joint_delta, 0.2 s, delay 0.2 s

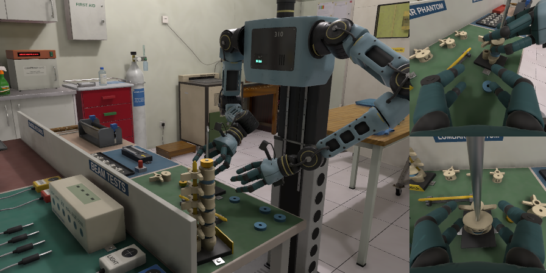R joints -7 12 -57 107 -50 -67 158, 400 -16 99, 83 -2 -56, -2 -100 0, 69, tips 19 -43 131, 19 42 131, -19 33 132, -19 -33 132. L joints 31 66 -86 107 30 12 104, 383 125 89, 45 -78 -44, -87 -50 1, 44, tips 19 30 131, 19 -30 131, -19 -30 131, -19 30 131. Torso joints 817. Base. Camera 1064 781 484, -61 -74 -26, -77 64 0

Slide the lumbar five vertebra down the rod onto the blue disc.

R501498501468493522524500t500500500i500500500m500491499r500509499 L501500499500500500501501i500499500m500500500r500499500 B500500500
